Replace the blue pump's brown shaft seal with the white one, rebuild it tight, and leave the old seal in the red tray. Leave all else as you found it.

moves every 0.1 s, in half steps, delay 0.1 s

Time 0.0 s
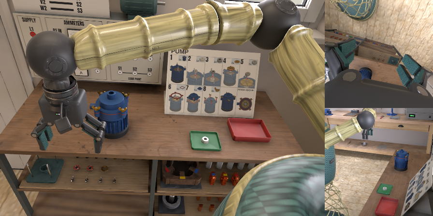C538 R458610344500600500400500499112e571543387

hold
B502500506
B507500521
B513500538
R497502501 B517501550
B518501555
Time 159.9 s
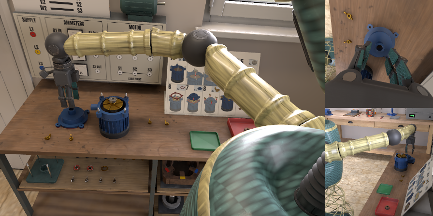C538 R419650439501600499499501600048e539577424

R501516502
hold
hold
hold
hold
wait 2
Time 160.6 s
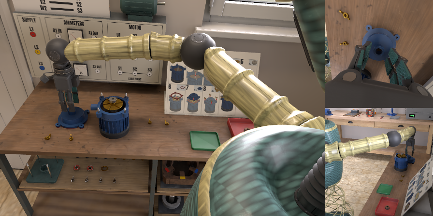C538 R419654439500600500498500600048e538580424

R500502500
hold
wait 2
R499514498
R499528498
R500534500502500499500
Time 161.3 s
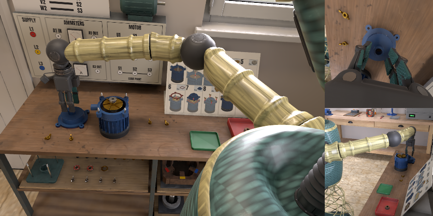C538 R419655439500600500498500600048e538581424

R500530500
R502518499
hold
hold
R499498498500500500460
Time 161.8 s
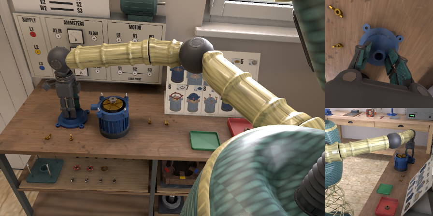C538 R419661439500600500498500600048e537584425

R499498498500500500460
R500500500500500500460
R500500500500500500466
hold
hold
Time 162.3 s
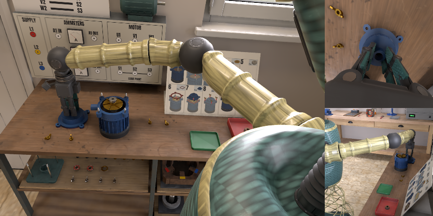C538 R419661439500600500498500600027e537584425

R500496500
R500478500
R500460500
R500462500
R501476497
hold
R500494500
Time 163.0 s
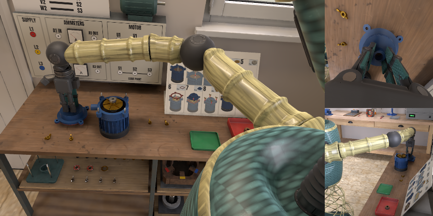C538 R419656439500600500498500600027e538581424

hold
R502490499
R500468500
R501440502
R504408499
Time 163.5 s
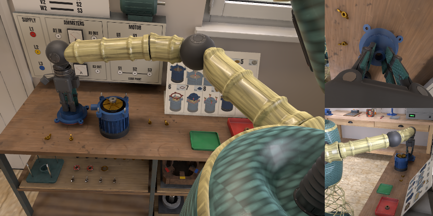C538 R419654439501600500498500600027e538580424

R506386498
R509374496
R514372495498498501500
R519372496
R527374494
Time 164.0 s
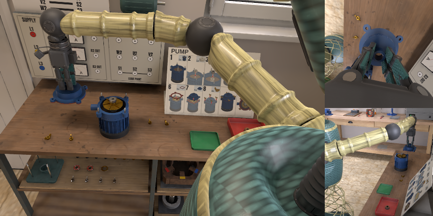C538 R421625439500600500497500600027e541566423

R538378491
R553384488500498500500
R576404484500496500500
R596432480500496500500
R609478478500496500500
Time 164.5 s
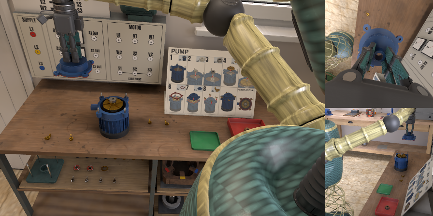C538 R434596436500600500495500600027e554549423

R612518479499496498500
R606552481499496498500
R592572483499496498500e593532536
R578584483497496499500
R565586485
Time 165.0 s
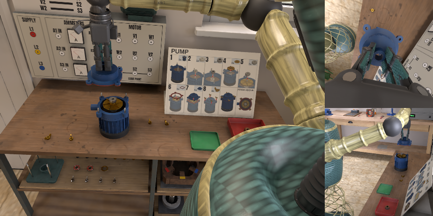C538 R462603431499600501492499600027e583549433

R544572489499498498500
R523550494
R508522497
R502502499
hold
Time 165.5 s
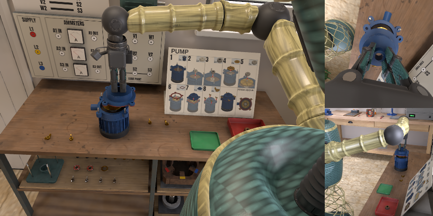C538 R472620429500600500490500599027e592556437

R501494497
hold
hold
R499494498
hold
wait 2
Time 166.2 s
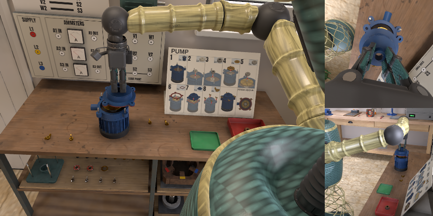C538 R472620429500600500490500599027e592556437

R486496497
R472498495
R468504493
R474508494
R486512497
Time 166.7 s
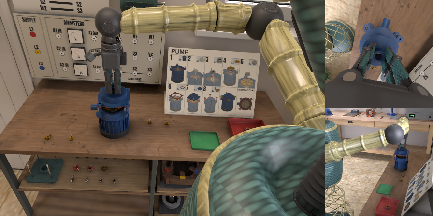C538 R466622428500600500490500599027e588557436

R496512501
R500506500
hold
hold
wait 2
R501504497
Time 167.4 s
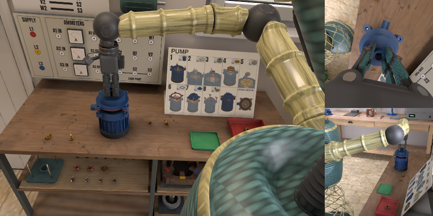C538 R465625428500600500490500599027e585558437

R501514497
R500518500
R500516500
hold
R501498497
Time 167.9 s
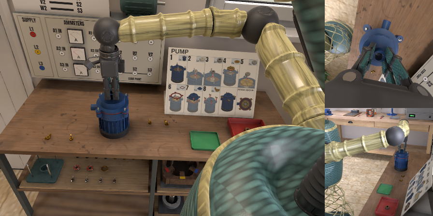C538 R465629428500600500490500599027e585560437

hold
hold
R499504498500500500521
hold
hold
hold
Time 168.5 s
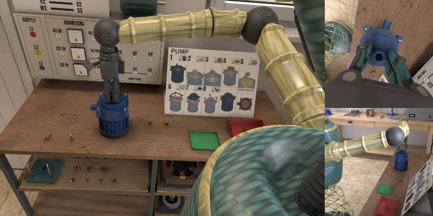C538 R465630428500600500490500599049e585560437

R502488499
R502470499
R516450501499514498477
R539436504499538496500e533462492
R566440508500564493500e555458491
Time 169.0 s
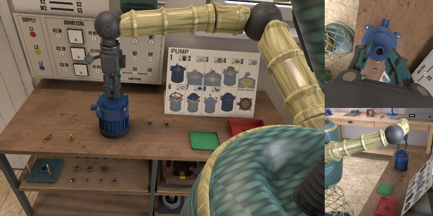C538 R468622428501600500498500600042e587557436

R586464509499586491500
R597498511496596491500
R597530511493596490500
R589560509492588491500
R573586508494574495500
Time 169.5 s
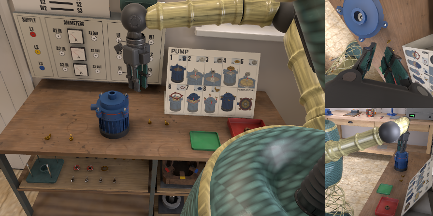C538 R492620431506600494572500570025e606549435

R555602506495556496500e548540513
R539612504495540496500e530548516
R526614502496528498500e516550516
R516610501499516498500e504550517
R509592499500508500500
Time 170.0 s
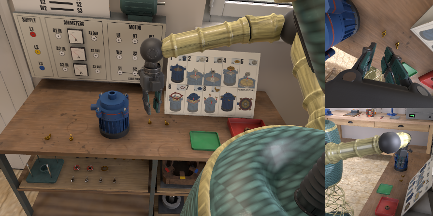C538 R504649432505599487594500534025e617559438

R504570499
R502540499
R500516500
hold
hold
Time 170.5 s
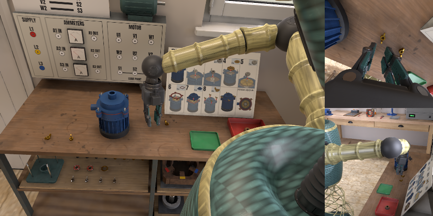C538 R505662432504599487595500531025e616566440

R498510501
R499522503500498500500
R498528501
R500526500
R500516500
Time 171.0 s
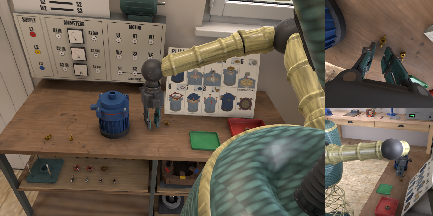C538 R504667433504599487595500532025e615568441

hold
hold
R499498498500500500475
hold
hold
hold
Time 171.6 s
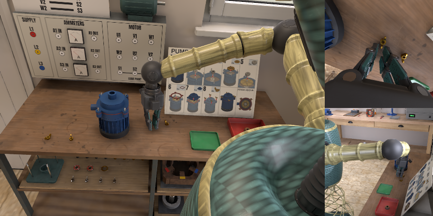C538 R504668433504599487595500532004e615569441

R500496500
R500478500
R500462500
R499470498
hold
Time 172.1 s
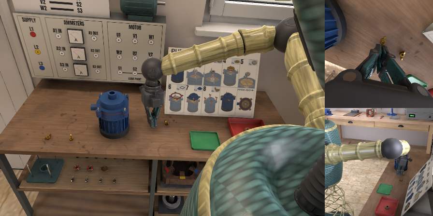C538 R504664433504599487595500532002e616567440

hold
hold
R502472499
R499440498500498500500
R492408491500490500500e506462488
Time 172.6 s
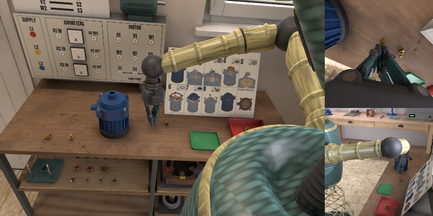C538 R504661433504599487595500532002e616565440

R486390483500480500500e497456485
R474382469499464498500e480450485
R462388456499448498500e461452486
R448412441502430499500e440466490
R439442433502418499500e423482494
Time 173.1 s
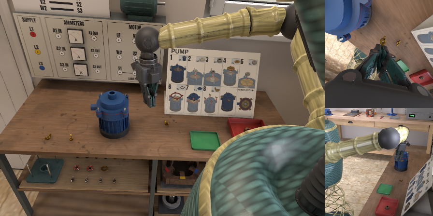C538 R499632426507599488583500556002e613553436

R449484443499432498500
R467514462499456498500
R486518483498478501500
hold
hold
